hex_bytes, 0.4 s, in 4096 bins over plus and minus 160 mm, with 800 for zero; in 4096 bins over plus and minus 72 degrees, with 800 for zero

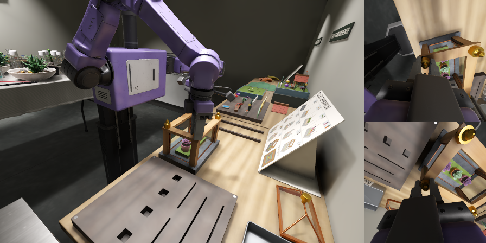R 65 263 464, 0 100 0, -22 0 98, 24. L 68 262 698, 0 100 0, 54 0 -84, 23. Base. Camera 392, 3 43 90, 100 -7 0

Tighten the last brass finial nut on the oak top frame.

8038058017F87FC80BFFF8008008007FF801806FEF800800800
